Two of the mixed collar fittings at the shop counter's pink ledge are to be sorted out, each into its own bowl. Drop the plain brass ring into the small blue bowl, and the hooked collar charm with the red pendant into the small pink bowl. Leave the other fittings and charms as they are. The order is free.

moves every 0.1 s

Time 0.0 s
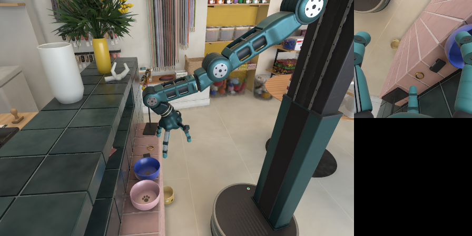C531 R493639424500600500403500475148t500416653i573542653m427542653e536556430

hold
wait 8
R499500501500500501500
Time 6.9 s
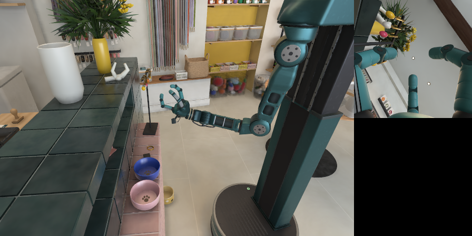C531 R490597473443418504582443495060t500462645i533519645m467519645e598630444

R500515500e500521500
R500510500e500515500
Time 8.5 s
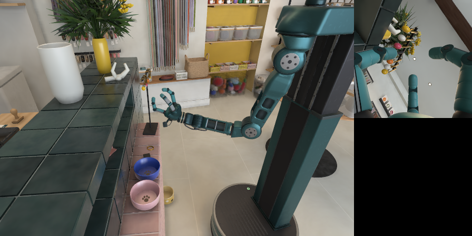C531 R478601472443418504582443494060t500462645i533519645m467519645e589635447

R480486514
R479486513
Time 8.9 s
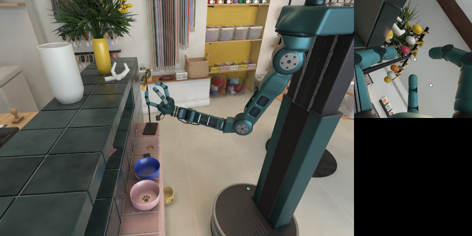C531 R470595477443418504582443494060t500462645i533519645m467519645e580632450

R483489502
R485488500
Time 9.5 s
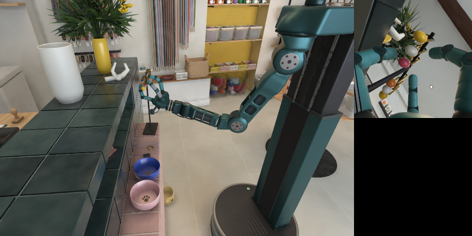C531 R464587477443418504582443494060t500462644i533519645m467519645e574629452

R501498500t500510492i493496492m507496492
R502501500t500513493i490494493m510494493
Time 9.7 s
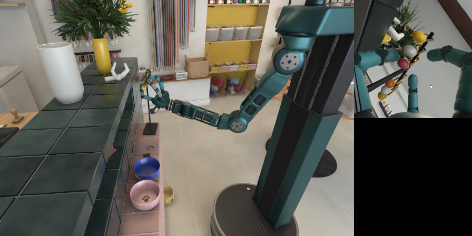C531 R464587477443418504582443494048t500468639i528516639m472516639e574629452

R502503500t500509495i490494496m510494496
R502503500i492495498m508495498
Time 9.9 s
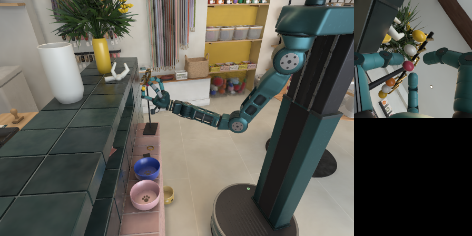C531 R465587477443418504582443494035t500474637i522513637m478513637e574630452

R502503500i490494499m510494499
R502503500t500502500i489494500m511494500
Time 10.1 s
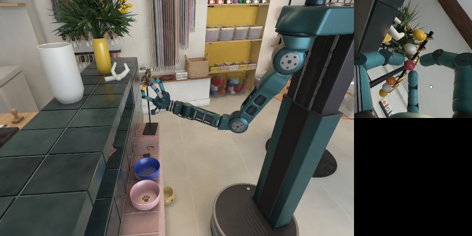C531 R465588477443418504582442494026t500475636i517510637m483510637e575630452

R502501500t500503500i494496500m506496500
R501499500t500506500i495497500m505497500
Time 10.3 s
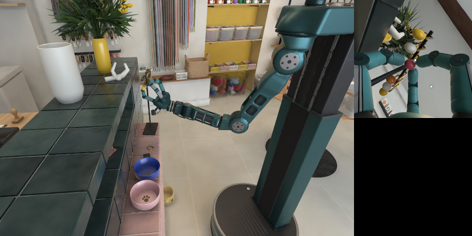C531 R466588477443418504582442494020t500476637i513508637m487508637e575630452

R500496500t500502499i498499498m502499498
R500495500t500503498i495497496m505497496
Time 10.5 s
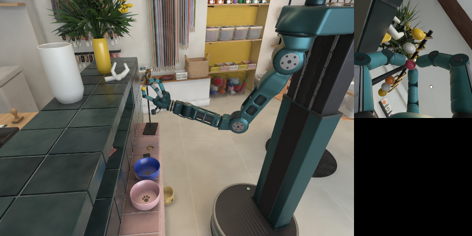C531 R466588477443418504582442494019t500477637i513508638m487508638e575630452

R501494500i495497495m505497495
R501494500
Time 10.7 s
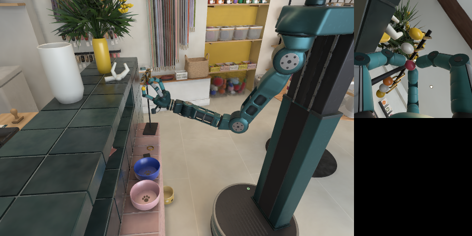C531 R466586477443418504582442494018t500478636i513507636m487507636e575630452

R501495500i496498497
Rm504498498
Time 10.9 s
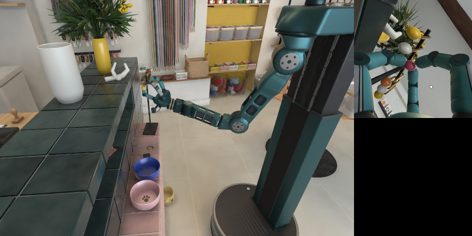C531 R466585477443418504582442494018t500478636i513507636m487507636e575630452

hold
hold
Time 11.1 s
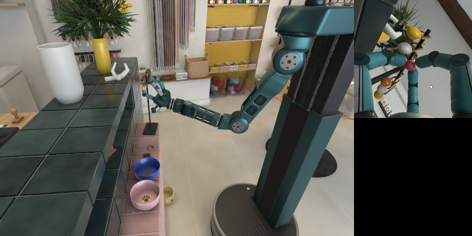C531 R466585477443418504582442494018t500478636i513507636m487507636e575630452

R499497500
R498495500
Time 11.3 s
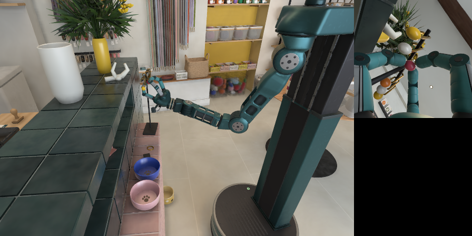C531 R466584478443418504582443494018t500478636i513507636m487507636e575630452

R499493499
R500494499
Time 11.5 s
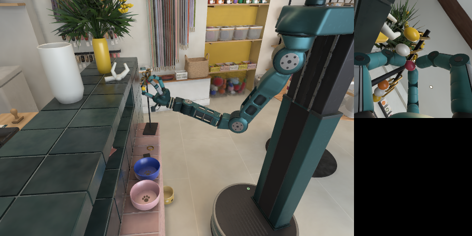C531 R465583477443418504582443494018t500478636i513507636m487507636e575630452

R502495500
R504495500
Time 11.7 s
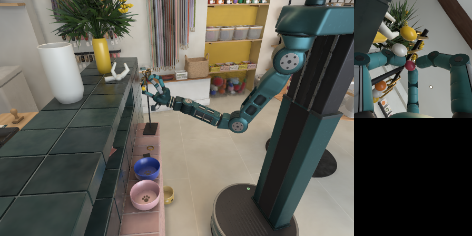C531 R466582477443418504582443494018t500478636i513507636m487507636e575630452

R507495500
R509494499
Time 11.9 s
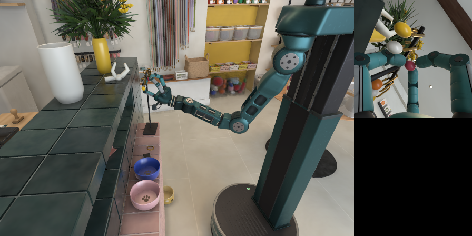C531 R468581477443418504582442494018t500478636i513507636m487507636e576630452

R512496498
R515498497
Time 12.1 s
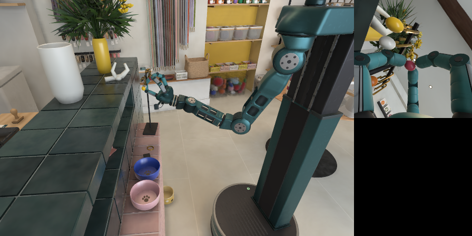C531 R469580477443418504582442494018t500478636i513507636m487507636e578631451

R515499495
R512500494
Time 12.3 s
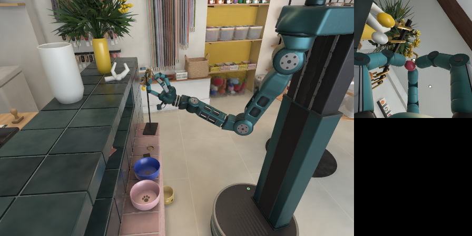C531 R473580476442418504581442494018t500478636i513507636m487507636e581632450

R507500496
hold
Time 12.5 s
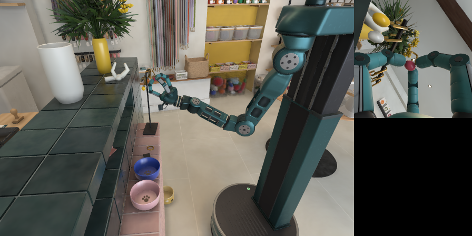C531 R475580475443418504581442494018t500478636i513507636m487507636e582633450

R500499499
hold
hold
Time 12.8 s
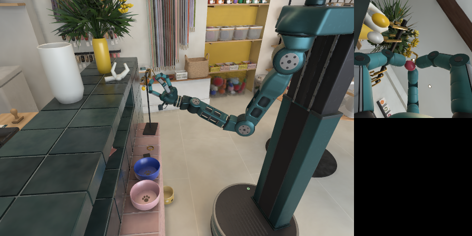C531 R475580475443418504582442494018t500478636i513507636m487507636e582633449

R504504492505498497500
R508509484511495494500
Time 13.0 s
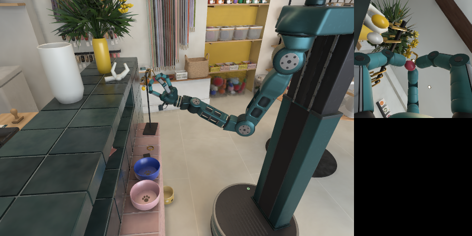C531 R475581474441419501581441493018t500478636i513507636m487507636e583633449

R510514475516494491500i496499498m505498497
R510516468520493489500
